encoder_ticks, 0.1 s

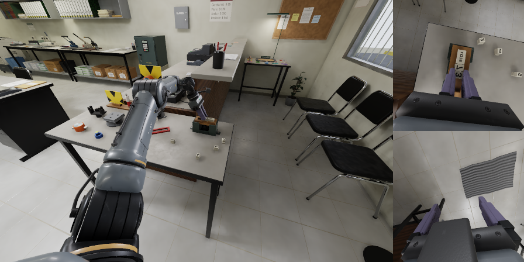R joints 90 0 -109 80 -71 4 -153, 462 46 707, 0 2 -100, -59 -81 -1, 94. L joints 149 60 128 44 64 64 -42, 382 775 953, 40 -24 -88, -51 -86 0, 19. Torso joints 246. Base. Head 77 37. Camera 179 85 1394, 18 78 -61, 97 -22 0
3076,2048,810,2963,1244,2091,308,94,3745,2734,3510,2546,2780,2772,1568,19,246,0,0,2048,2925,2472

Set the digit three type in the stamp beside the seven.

3077,2049,810,2964,1244,2091,308,94,3743,2733,3508,2549,2781,2770,1568,38,246,0,0,2048,2925,2472
